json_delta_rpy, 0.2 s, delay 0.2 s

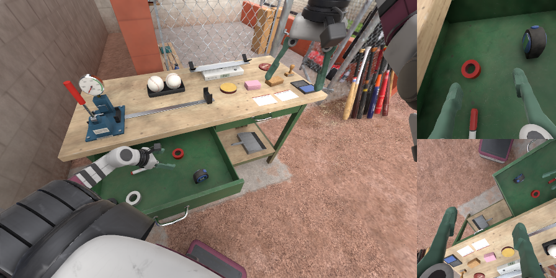R 527 6 519, 0 0 -100, 0 100 0, 100. L 375 383 107, 62 -27 -74, -45 -89 -5, 91. Camera 119 35 708, 58 29 -76, 45 -89 0

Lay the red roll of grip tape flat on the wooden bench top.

{"left": {"position": {"x": 13.8, "y": 8.3, "z": -6.3}, "rotation": {"roll": -0.3, "pitch": 2.0, "yaw": 2.4}, "grip": 0.92}}
